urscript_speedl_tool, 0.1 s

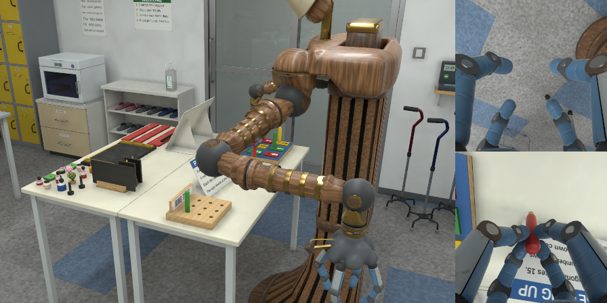R 152 818 2225, 0 100 -1, -85 -1 -53, 15, tips 0 -17 178, 19 0 179, 0 18 178, -16 0 178. L 315 760 934, 0 100 0, -80 0 60, 80, tips 0 49 179, 49 0 179, 0 -50 179, -50 0 179. Base. Camera 1755, 0 37 93, 100 -1 0

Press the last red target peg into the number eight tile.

speedl(in_tool([-0.150, -0.230, -0.003, 0.00, 0.00, 0.00]), a=5) # right
rq_move(255) # right
set_thumb([0.000, 0.000, 0.000]) # right
set_index([0.000, 0.000, 0.000]) # right
set_middle([0.000, 0.000, 0.000]) # right
set_ring([0.000, 0.000, 0.000]) # right
speedl(in_tool([-0.003, 0.000, -0.002, 0.00, 0.00, 0.00]), a=5) # left
rq_move(151) # left
set_thumb([0.000, 0.000, 0.000]) # left
set_index([0.000, 0.000, 0.000]) # left
set_middle([0.000, 0.000, 0.000]) # left
set_ring([0.000, 0.000, 0.000]) # left
set_base([0.000, 0.000, 0.00])
